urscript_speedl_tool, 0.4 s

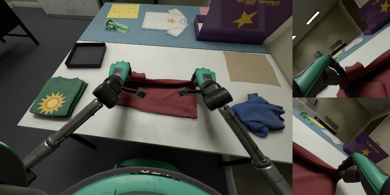R 222 459 381, 5 90 43, 11 -44 89, 0, tips 14 47 122, 23 49 125, 2 52 126, -13 47 121, -28 49 110. L -86 423 392, 6 86 51, -10 51 -85, 0, tips 16 -40 125, 21 -53 126, 8 -50 127, -13 -47 121, -28 -49 109. Base. Head 6 51. Camera 1296, -1 84 54, 100 1 0

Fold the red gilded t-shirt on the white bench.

speedl(in_tool([-0.001, -0.039, -0.005, -0.20, 0.01, 0.00]), a=5) # right
rq_move(254) # right
set_thumb([0.000, 0.000, 0.000]) # right
set_index([0.000, 0.000, 0.000]) # right
set_middle([0.000, 0.000, 0.000]) # right
set_ring([0.000, 0.000, 0.000]) # right
set_little([0.000, 0.000, 0.000]) # right
speedl(in_tool([-0.003, 0.075, 0.014, 0.09, 0.00, 0.00]), a=5) # left
rq_move(255) # left
set_thumb([0.000, 0.000, 0.000]) # left
set_index([0.000, 0.000, 0.000]) # left
set_middle([0.000, 0.000, 0.000]) # left
set_ring([0.000, 0.000, 0.000]) # left
set_little([0.000, 0.000, 0.000]) # left
set_base([0.000, 0.000, 0.000])
set_head([0.00, 0.00])
